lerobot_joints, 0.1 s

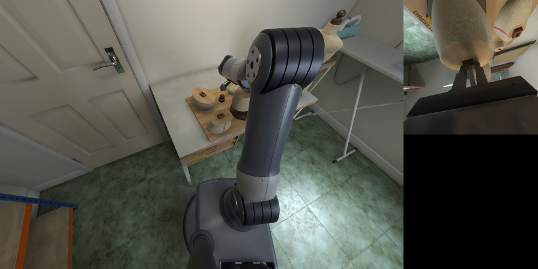R joints -6 35 84 -53 57 99, 592 -97 182, 31 -65 -70, 90 43 0, 22. Torso joints 453. Base. Camera 10 153 664, 53 0 -85, 0 -100 0
{"j1.pos": -5.8, "j2.pos": 34.7, "j3.pos": 83.5, "j4.pos": -53.4, "j5.pos": 57.0, "j6.pos": 98.8, "grip.pos": 20, "t1.pos": 452.5, "forward.pos": 0.0, "left.pos": 0.0, "turn_left.pos": 0.0}

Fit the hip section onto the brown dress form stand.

{"j1.pos": -5.8, "j2.pos": 34.5, "j3.pos": 83.5, "j4.pos": -53.5, "j5.pos": 57.0, "j6.pos": 99.0, "grip.pos": 40, "t1.pos": 452.6, "forward.pos": 0.0, "left.pos": 0.0, "turn_left.pos": 0.0}
